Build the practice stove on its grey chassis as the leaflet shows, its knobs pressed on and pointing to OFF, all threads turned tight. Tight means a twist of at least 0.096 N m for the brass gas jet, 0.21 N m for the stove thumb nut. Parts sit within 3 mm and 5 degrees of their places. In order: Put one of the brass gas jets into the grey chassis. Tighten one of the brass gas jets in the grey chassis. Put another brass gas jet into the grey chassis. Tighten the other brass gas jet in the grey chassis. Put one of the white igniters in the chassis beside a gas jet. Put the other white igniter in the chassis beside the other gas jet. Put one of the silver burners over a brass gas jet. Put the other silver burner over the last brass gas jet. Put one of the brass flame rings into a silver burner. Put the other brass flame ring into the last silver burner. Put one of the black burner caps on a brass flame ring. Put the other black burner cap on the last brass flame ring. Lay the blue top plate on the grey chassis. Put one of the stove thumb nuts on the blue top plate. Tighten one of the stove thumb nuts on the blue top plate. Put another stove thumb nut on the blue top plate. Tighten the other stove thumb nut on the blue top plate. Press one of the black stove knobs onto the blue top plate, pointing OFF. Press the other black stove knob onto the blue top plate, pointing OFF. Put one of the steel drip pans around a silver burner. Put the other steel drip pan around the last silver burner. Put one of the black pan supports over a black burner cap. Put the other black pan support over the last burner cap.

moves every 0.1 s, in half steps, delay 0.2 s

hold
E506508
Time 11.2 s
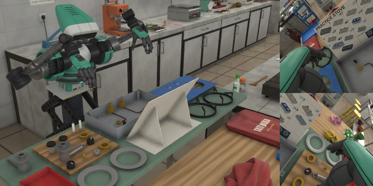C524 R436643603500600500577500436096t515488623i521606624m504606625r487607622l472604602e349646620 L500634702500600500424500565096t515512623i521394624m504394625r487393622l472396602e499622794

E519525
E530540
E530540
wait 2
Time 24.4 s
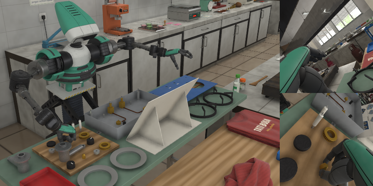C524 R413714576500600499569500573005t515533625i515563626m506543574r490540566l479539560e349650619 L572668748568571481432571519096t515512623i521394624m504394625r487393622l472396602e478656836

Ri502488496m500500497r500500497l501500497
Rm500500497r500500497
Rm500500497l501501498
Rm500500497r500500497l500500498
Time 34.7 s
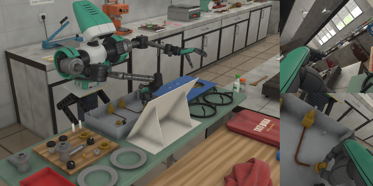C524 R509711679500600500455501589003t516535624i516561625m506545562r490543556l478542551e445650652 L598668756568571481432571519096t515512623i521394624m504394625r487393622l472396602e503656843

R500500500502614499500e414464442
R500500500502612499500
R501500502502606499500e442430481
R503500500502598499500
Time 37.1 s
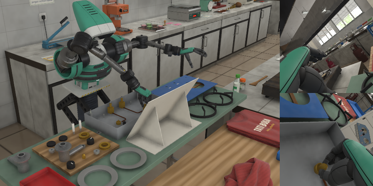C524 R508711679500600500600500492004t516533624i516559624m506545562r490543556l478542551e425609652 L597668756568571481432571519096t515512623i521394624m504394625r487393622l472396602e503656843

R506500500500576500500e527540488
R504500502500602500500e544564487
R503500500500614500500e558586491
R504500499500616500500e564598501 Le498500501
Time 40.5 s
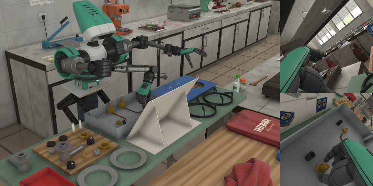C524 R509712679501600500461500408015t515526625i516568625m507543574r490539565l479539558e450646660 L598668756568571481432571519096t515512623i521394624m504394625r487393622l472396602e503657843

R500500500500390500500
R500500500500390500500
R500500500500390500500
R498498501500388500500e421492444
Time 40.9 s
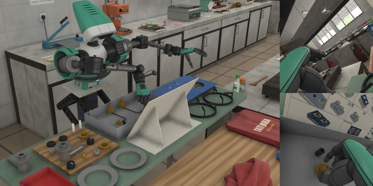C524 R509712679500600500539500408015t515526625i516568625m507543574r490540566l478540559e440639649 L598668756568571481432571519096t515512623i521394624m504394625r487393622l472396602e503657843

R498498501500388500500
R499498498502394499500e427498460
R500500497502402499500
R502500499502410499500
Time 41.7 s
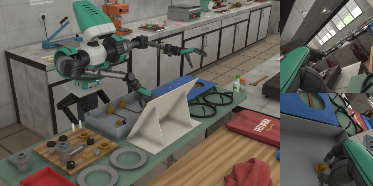C524 R508712679500600499598500522015t515526625i516568625m507543574r490540566l478540559e415637633 L597668756568571481432571519096t515512623i521394624m504394625r487393622l472396602e503656843

R502498499500416500500e513608497
R499502498500408500500
R499500498500398500500
R500500503500390500500
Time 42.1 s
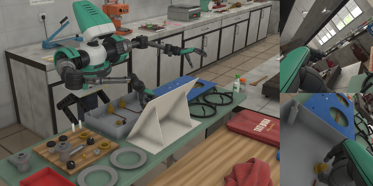C524 R509711679500600500566500575015t515526625i516568625m507543574r490540566l478540559e416652631 L597668756568571481432571519096t515512623i521394624m504394625r487393622l472396602e503657843

R498500504500388500500
R500500503500388500500e592502566
R500500500499388498500e592482574
R500500500497388500500
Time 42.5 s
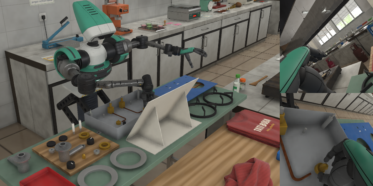C524 R508711679500600500504500600015t515526625i516568625m507543574r490540566l478540559e430661639 L598668756568571481432571519096t515512623i521394624m504394625r487393622l472396602e503657843

R498498501497388500500
R497498500496388501500e561482579
R499498498494388500500e547468568
R500498497496396498500e531454552
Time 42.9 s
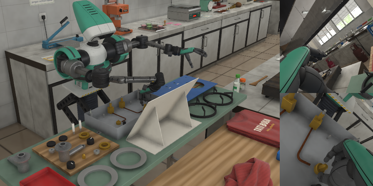C524 R508711680501600502431499572015t515526625i516568625m507543574r490540566l478540559e447658655 L598668756568571481432571519096t515512623i521394624m504394625r487393622l472396602e503656843

R502496496496414498500
R499498496494438500500e510472521
R500500497497468500500
hold
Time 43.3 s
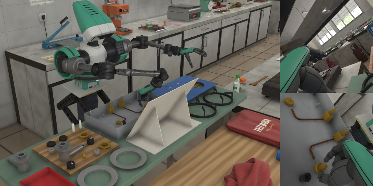C524 R508711679500600501400500502015t515526625i516568625m507543574r490540566l478540559e454651665 L598668756568571481432571519096t515512623i521394624m504394625r487393622l472396602e503656843

hold
hold
Rt500505500i500497500
Rt500506500i500496500
Rt500506500
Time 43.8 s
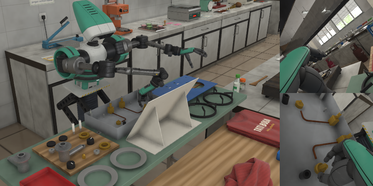C524 R508711679500600500400500494015t515526625i516568625m507543574r490540566l478540559e454650667 L598668756568571481432571519096t515512623i521394624m504394625r487393622l472396602e503656843

Rt500505500i500496500
Rt500505499i500496500
Rt500500499i500496500
Ri500496500
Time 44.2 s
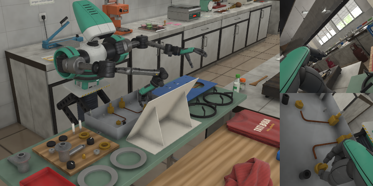C524 R508711679501600500400501494006t515532625i516564625m507543574r490540566l478540559e454650667 L598668756568571481432571519096t515512623i521394624m504394625r487393622l472396602e503656843

Rt500506499i500497499
Rt500512497i501492497m500500498r500500497l501500498
Ri501494498m500500497
Rt500509497m500500497r500500497l501500497
Rm500500497r500500497
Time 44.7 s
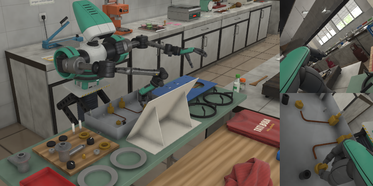C524 R508711679501600500400501494004t515533624i516560625m507543574r490540565l479540559e454650667 L597668756568571481432571519096t515512623i521394624m504394625r487393622l472396602e503656843

Rt501508498m500500497r500500497l500500498
Rm500500497r500500497l500500498
hold
Rm500500497r500501497l500501498
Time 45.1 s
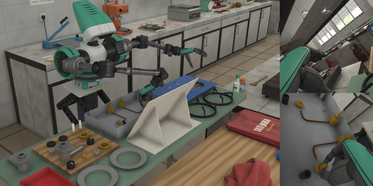C524 R508711679501600500400501494004t515534624i516560625m507544569r490540561l479540556e454650667 L598668756568571481432571519096t515512623i521394624m504394625r487393622l472396602e503656843

R498500501500510500500
R498500501500532500500m500500497l500501498
R498500501500558500500
R499500498500586500500t501510497i501493497m500501498r499501499
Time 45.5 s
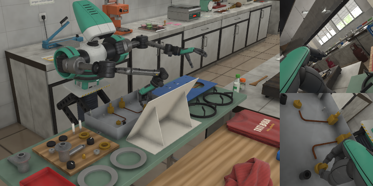C524 R508711679501600500400501497004t516533624i516560625m507544566r490541558l479541553e454650667 L598668756568571481432571519096t515512623i521394624m504394625r487393622l472396602e503656843

R500500500500604500500t501512497i501491497l500501499
R500500500502610499500t502513496r500501499
R498500501502610499500t503514496i502489497m500500499r500501499e439506418
R500500500503612500500i502488496r500501499
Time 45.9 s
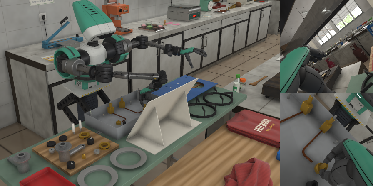C524 R508711679501600499414501551003t514534624i516560625m507545564r490542557l478541552e451654661 L598668756568571481432571519096t515512623i521394624m504394625r487393622l472396602e503656843

R500500500503612500500e417496418
R500500500502612499500t503514495
R500500500500612500500e410482434
R500498500500610500500
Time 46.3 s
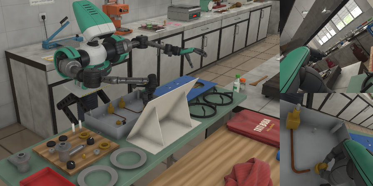C524 R508711679500600500487500599003t515534624i516560625m507545563r490543556l478542551e437655644 L597668756568571481432571519096t515512623i521394624m504394625r487393622l472396602e503656843

R500500500502606499500e427458463
R500498500503594497500
R500498500502584499500
R503500500500578500500e489420509
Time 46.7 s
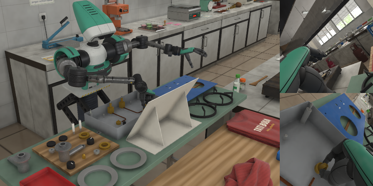C524 R508712679500600499560501580003t515534624i516560625m507545563r490543556l478542551e420649633 L597668756568571481432571519096t515512623i521394624m504394625r487393622l472396602e503657843

R503498500500570500500
R500498500502566499500e506442516
R500500500500566500500e503490503 Le499500498
R500500500500576500500e508536494
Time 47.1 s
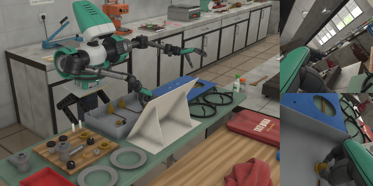C524 R508712679500600499590500543003t515534624i516560625m507545563r490543556l478542551e416634634 L597668756568571481432571519096t515512623i521394624m504394625r487393622l472396602e503657843

R502498499500588500500
R502498499502598499500
R502498499500606500500
R502498499500612500500
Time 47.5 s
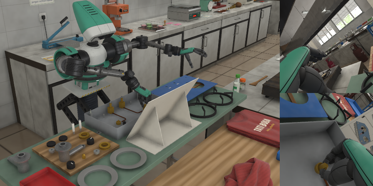C524 R508712679500600500600500491003t515534624i516560625m507545563r490543556l478542551e418636634 L597668756568571481432571519096t515512623i521394624m504394625r487393622l472396602e503657843

R502500499498614501500e582504554
R502500499498614501500
R500498500498614501500e574512563
R500500500500612503500e568516565
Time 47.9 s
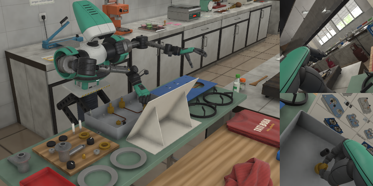C524 R508712679501600501557500418003t515534624i516559625m507545563r490543556l478542551e432638642 L597668756568571481432571519096t515512623i521394624m504394625r487393622l472396602e503657843

R500500500500612503500
R500500500501614502500t505515496e552530558
R498500501501614502500e540544547
R498500501501600502500
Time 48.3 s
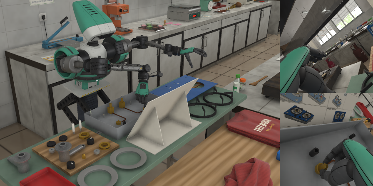C524 R508712679501600500480500402003t514534624i516559625m507545563r490543556l478542551e446642654 L597668756568571481432571519096t515512623i521394624m504394625r487393622l472396602e503657843

R497500500503580503500e520524530
R499500498501552502500
R499498498501524502500
hold
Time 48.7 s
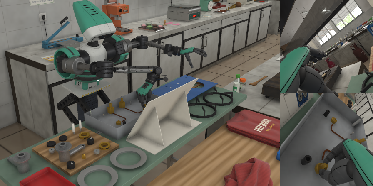C524 R508711679501600499425500434003t515534624i516559625m507545563r490543556l478542551e452649662 L598668756568571481432571519096t515512623i521394624m504394625r487393622l472396602e503657843

hold
Rt503511497i501492498
Rt501503499i500498499
Rt500499500i500501500
Rt500499500i500501500
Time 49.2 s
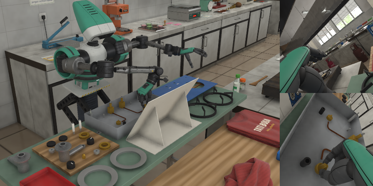C524 R508712679501600499421500438003t515534624i516559625m507545563r490543556l478542551e453649664 L598668756568571481432571519096t515512623i521394624m504394625r487393622l472396602e503656843

R498500501t501499500i500502500
Rt501498500i500503500
Rt501494500i500506500m500500502r500499502l500499501
Rm500499505l500498503
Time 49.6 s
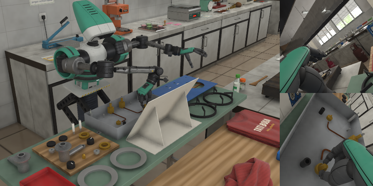C524 R508711679501600500421500439007t515531625i516562625m507545563r490543556l478542551e453649664 L598668756568571481432571519096t515512623i521394624m504394625r487393622l472396602e503656843

Rm499500506r500498506l501497504
Rm499500506r500499504l501499505
R500500500500494500500m500500506
R500500500500472500500m500499504r500500502l500500503
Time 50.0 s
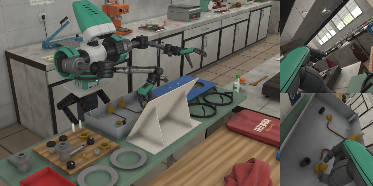C524 R508711679500600500421500439015t515526625i516567625m506544568r490541561l478539555e453649664 L598668756568571481432571519096t515512623i521394624m504394625r487393622l472396602e503656843

R499500498500446500500m500500502r500500502e485496476
R499498498499416498500m500500502r500500502e477472467
R500498500500396500500r500500502l501500501
R500498500500388500500r500500502e458450454
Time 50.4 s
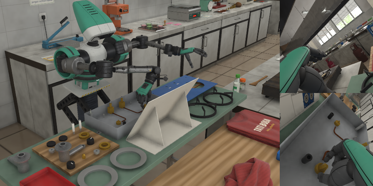C524 R508712679500600500440500420015t515525625i516567625m506543573r490541564l478539559e451648662 L598668756568571481432571519096t515512623i521394624m504394625r487393622l472396602e503657843

R500500500500388500500
R499498498500386500500
R500498500500386500500
R500498500500386500500
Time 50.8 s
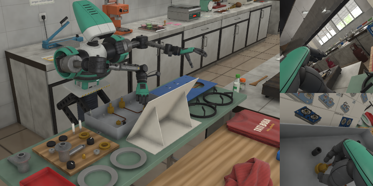C524 R508712679500600500517500402015t515525625i516567625m506543574r490540566l479539559e444639652 L598668756568571481432571519096t515512623i521394624m504394625r487393622l472396602e503657843

R500498500500386500500
R499500498502386499500e416496448
R499500498502390499500
R500500500502402499500
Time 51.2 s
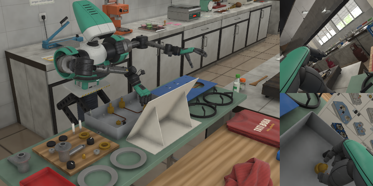C524 R508712679499600500585500447015t515525625i516567625m506543574r490540566l479539559e428637639 L598668756568571481432571519096t515512623i521394624m504394625r487393622l472396602e503657843

R500500500502412499500e462502483
R502500499502420499500
R503498497502426499500
R503498497500428500500
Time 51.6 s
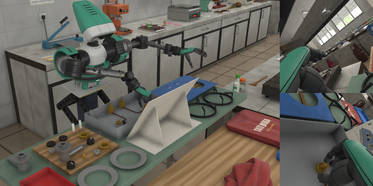C524 R508712679500600499599500514015t515525625i516567625m506543574r490540566l479539559e416637633 L597668756568571481432571519096t515512623i521394624m504394625r487393622l472396602e503657843

R503500497500426500500e502574490
R502500499500418500500e512606495
R499502498501410502500e529600510
R498502501500400500500
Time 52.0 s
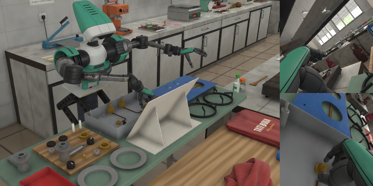C524 R508711679500600499578500563015t515525625i516567625m506543574r490540566l479539559e415644631 L597668756568571481432571519096t515512623i521394624m504394625r487393622l472396602e503657843

R500500503502390499500
R500500503500384500500e588514554
R498500501500384500500
R500498500497384500500e593484576
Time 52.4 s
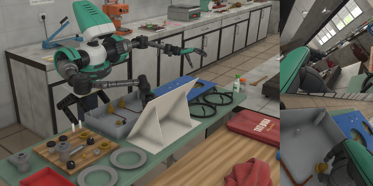C524 R508712679500600501515499599015t515525625i516567625m506543574r490540566l479539559e425660636 L597668756568571481432571519096t515512623i521394624m504394625r487393622l472396602e503657843

R500498500497384500500
R500498500496386498500e575478586
R499500498497386500500
R499498498494400500500e543476563
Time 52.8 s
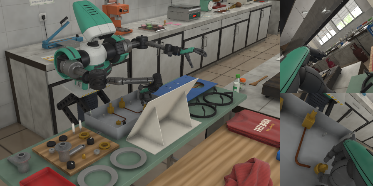C524 R508712680501600502437499578015t515525625i516567625m506543574r490540566l479539559e443659650 L598668756568571481432571519096t515512623i521394624m504394625r487393622l472396602e503657843

R499500498494420500500e528472542
R502498496494450500500
R500498497497478500500
hold
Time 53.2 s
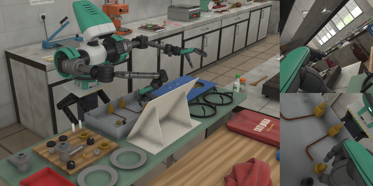C524 R508712680501600501403500523015t515525625i516567625m506543574r490540566l479539559e453655663 L598668756568571481432571519096t515512623i521394624m504394625r487393622l472396602e503657843

hold
Rt500502500i499501501
Rt500506500i500497501
Ri500495500
Rt499506500i500493500
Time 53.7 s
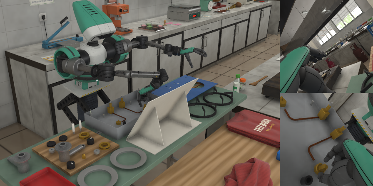C524 R508712679501600500402501519014t515526625i515568626m507543574r490540566l479539559e453654664 L598668756568571481432571519096t515512623i521394624m504394625r487393622l472396602e503657843

Rt499505500i500493500
Rt500500499i501494500
Rt500500499i501493499
Rt500505499i500496499
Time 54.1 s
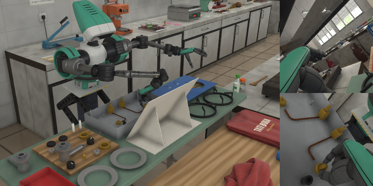C524 R508712679501600500402501519005t515531625i515560626m506543574r490540566l479539559e453654665 L598668756568571481432571519096t515512623i521394624m504394625r487393622l472396602e503657843

Rt501512497i501492497m500500498r500500499l500500499
Rt501517495i502487495m500500497r500500497l500500497
Rt502518495i503485495m500500497
Rt502517495m500500497r500500497l501500497
Rt502516495m500500497r500500497
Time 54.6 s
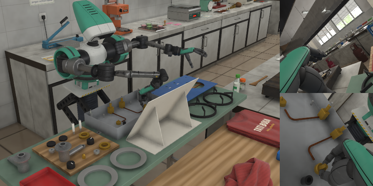C524 R508712679501600500402501519003t515533624i516558626m507544572r490540564l479539557e453654665 L598668756568571481432571519096t515512623i521394624m504394625r487393622l472396602e503657843

Ri502485494m500500497l501501498
Rm500500497r500500497l500500498
hold
R499500498500502500500m500500497r500501497l500500498
R499500498500518500500
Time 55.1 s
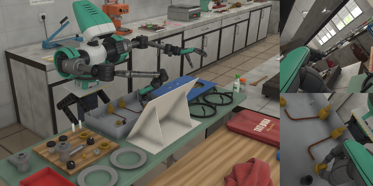C524 R508712679501600500402501519003t515533625i517558626m507544568r490540560l479540554e453654665 L598668756568571481432571519096t515512623i521394624m504394625r487393622l472396602e503657843

R500500500500542500500m500500497l500501498e491502484
R500500500500572500500t503516495m500501498r499501499
R500500500500598500500e461506441
R499500498502612499500
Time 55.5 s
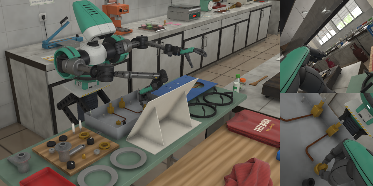C524 R508712679501600500405501533003t514533624i517558626m507544565r490541557l479540552e453654663 L598668756568571481432571519096t515512623i521394624m504394625r487393622l472396602e503657843

R500500497502614499500t504516495m500501499r500501499l500501499e428504414
R500500497503614500500
R500500497502616499500e410496421
R500500497502616499500
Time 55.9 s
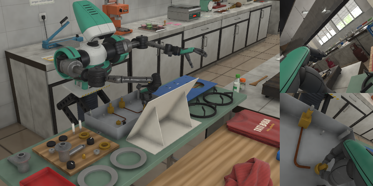C524 R508712680501600499453501588004t514533624i517558626m507545563r490542556l478541551e442655649 L598668756568571481432571519096t515512623i521394624m504394625r487393622l472396602e503657843

R499500498502616499500e410474443
R499498498502608499500
R499498498500596497500e442440475
R499500498500588497500
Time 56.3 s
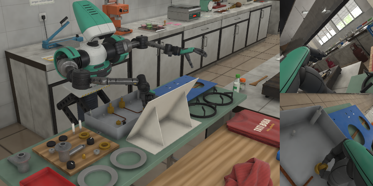C524 R508712679500600499534501594004t514533624i517558626m507546563r490543556l478541551e424653635 L597668756568571481432571519096t515512623i521394624m504394625r487393622l472396602e503657843

R499500498499578498500e481416506
R497498500500570500500
R497500500500566500500t504515495r500501500e501438517
R496500501500568500500e500494503
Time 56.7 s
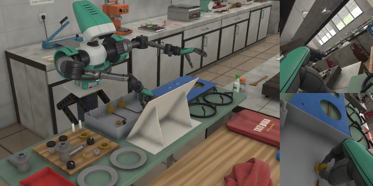C524 R508712679500600500584500554004t515534624i517559626m507546563r490543556l478541551e416639632 L597668756568571481432571519096t515512623i521394624m504394625r487393622l472396602e503657843

R497500503500574500500e505532493
R500500500499582498500e517546496
R500500500497594500500
R500498500497606500500
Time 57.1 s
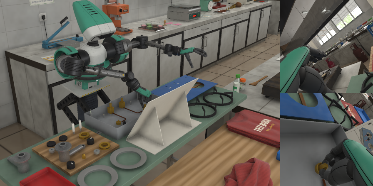C524 R508712679500600501600500500003t515534624i517559626m507546563r490543556l478541550e416635633 L598668756568571481432571519096t515512623i521394624m504394625r487393622l472396602e503656843

R500498503497612500500e579504544
R498498501498614501500
R500498500498616501500e583510561
R500500503498616501500e582512569
